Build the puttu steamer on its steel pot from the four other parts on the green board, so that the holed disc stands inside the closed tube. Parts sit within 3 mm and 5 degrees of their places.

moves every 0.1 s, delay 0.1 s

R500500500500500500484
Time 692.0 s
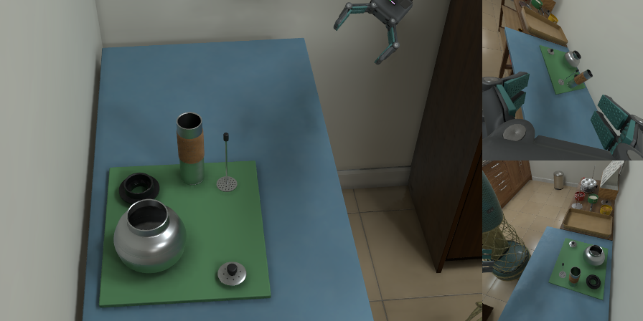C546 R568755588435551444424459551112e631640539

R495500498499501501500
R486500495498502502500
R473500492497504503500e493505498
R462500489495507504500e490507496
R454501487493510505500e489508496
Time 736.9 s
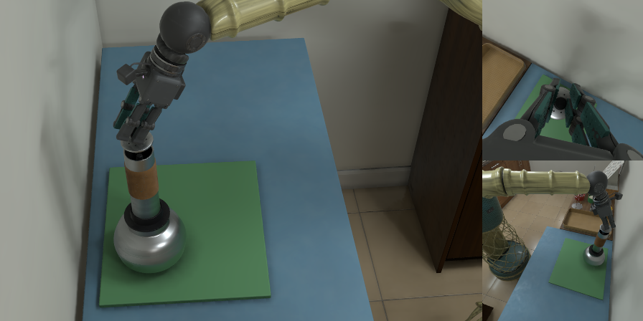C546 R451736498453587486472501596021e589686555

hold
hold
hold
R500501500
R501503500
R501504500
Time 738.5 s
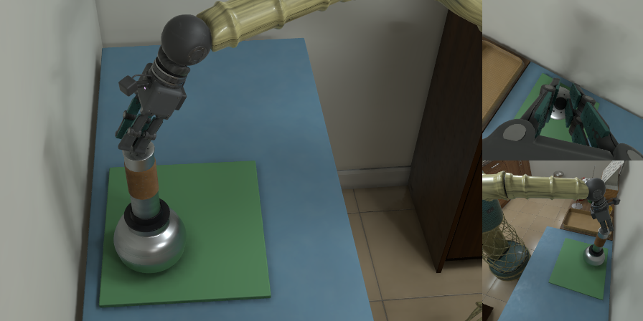C546 R452742498453587486473501596021e588687556

R500500500500500500519
hold
hold
hold
R501499500500500500540
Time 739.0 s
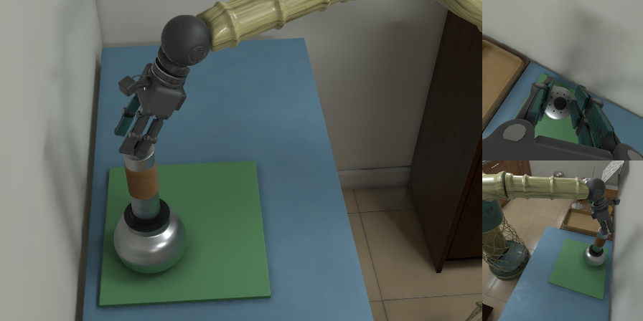C546 R452742498453587486473501596040e588687556

R503493501500500500540
R507486502500500500540
R514478504500500500536
R521473505e517474511
R528471508
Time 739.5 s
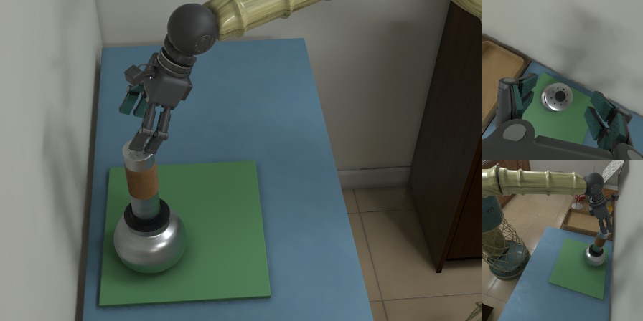C546 R456735500453587486473501596103e591683559

R532472510
R531477509
R527483508
R519490505
R512494503
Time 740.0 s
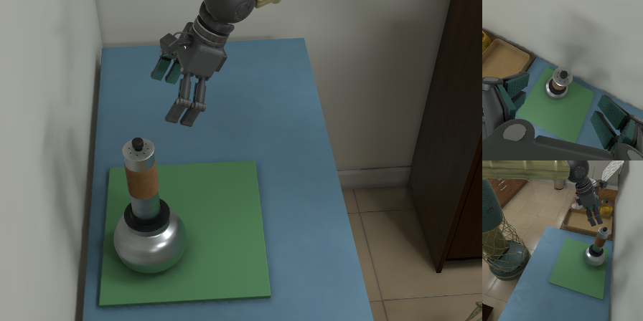C546 R470723504452587486473501596112e603667569

R506498502
hold
hold
hold
hold
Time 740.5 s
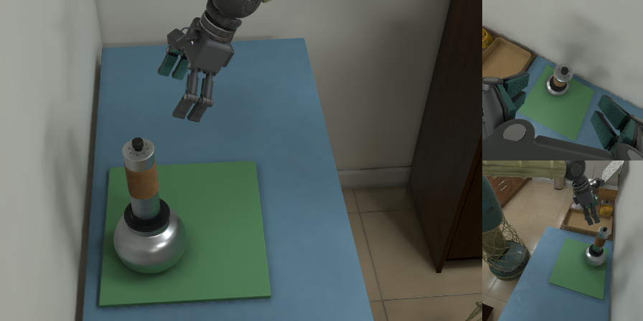C546 R473722505453587486473501596112e606665571

hold
hold
hold
hold
hold
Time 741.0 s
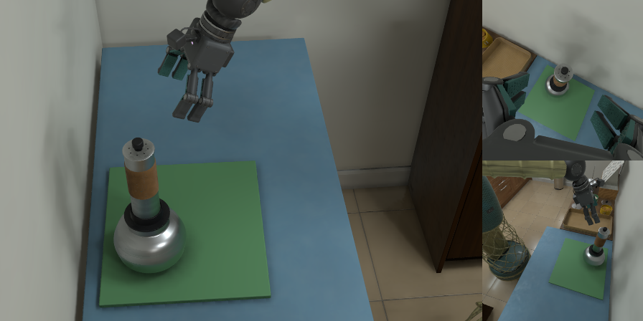C546 R473722505453587486473501596112e605665571

hold
hold
hold
hold
hold
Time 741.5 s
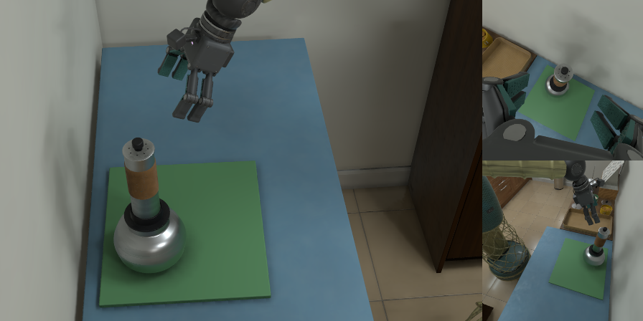C546 R473722505453587486473501596112e605665571

done
